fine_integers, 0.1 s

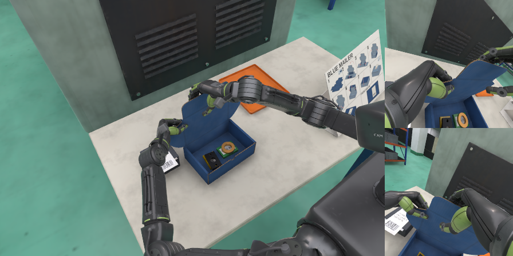R 602 39 282, 31 29 -91, 94 5 34, 55, tips 15 12 124, 21 82 125, 4 82 125, -12 82 122, -27 84 109. L 622 97 204, 0 -91 -42, -100 0 1, 0, tips 15 -39 124, 22 -51 126, 3 -51 124, -12 -51 122, -27 -50 109. Base. Camera 36 421 989, 54 -33 -77, -58 -81 -6
60238,3919,28223,20263,22538,6728,5528,1502,1191,12423,2062,8209,12524,404,8229,12516,-1216,8249,12183,-2716,8430,10888,62153,9742,20391,15213,-15126,9682,0,1529,-3883,12366,2199,-5051,12552,339,-5141,12378,-1229,-5097,12167,-2728,-4979,10892,0,0,0

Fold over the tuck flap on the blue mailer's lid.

59439,3901,28288,20362,22608,6590,5555,1509,1123,12423,2065,8205,12571,403,8284,12514,-1219,8234,12182,-2708,8435,10885,62138,9743,20414,15229,-15101,9664,58,2013,-7208,10617,1889,-3091,11551,429,-4451,12010,-1148,-4645,11985,-2653,-4848,10836,1,15,-1
